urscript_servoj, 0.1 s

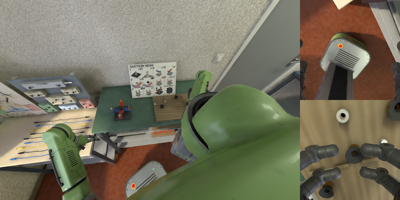R joints 61 9 56 39 132 132 -68, 325 -632 72, 0 1 -100, -76 66 1, 26, tips 18 -21 130, 18 21 130, -18 21 131, -18 -21 131. L joints -1 -31 74 68 123 144 -117, 435 189 70, 0 0 -100, 48 -88 0, 126, tips 18 74 147, 18 -74 147, -18 -74 147, -18 74 147. Torso joints 754. Base. Head -35 52. Camera 94 -45 744, 51 -35 -79, -57 -82 0
servoj([1.0607, 0.1620, 0.9729, 0.6800, 2.3026, 2.3022, -1.1877]) # right
rq_move(202) # right
set_thumb([0.018, -0.021, 0.130]) # right
set_index([0.018, 0.021, 0.130]) # right
set_middle([-0.018, 0.021, 0.131]) # right
set_ring([-0.018, -0.021, 0.131]) # right
servoj([-0.0190, -0.5335, 1.2863, 1.1804, 2.1527, 2.5077, -2.0414]) # left
rq_move(0) # left
set_thumb([0.018, 0.074, 0.147]) # left
set_index([0.018, -0.074, 0.147]) # left
set_middle([-0.018, -0.074, 0.147]) # left
set_ring([-0.018, 0.074, 0.147]) # left
set_torso([0.754])
set_base([0.000, 0.000, 0.0000])
set_head([-0.6097, 0.9012])

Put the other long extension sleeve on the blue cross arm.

servoj([1.1109, 0.2492, 0.8862, 0.6396, 2.3521, 2.2181, -1.2293]) # right
servoj([-0.0179, -0.5329, 1.2861, 1.1791, 2.1523, 2.5073, -2.0426]) # left
set_base([0.000, 0.000, 0.0001])
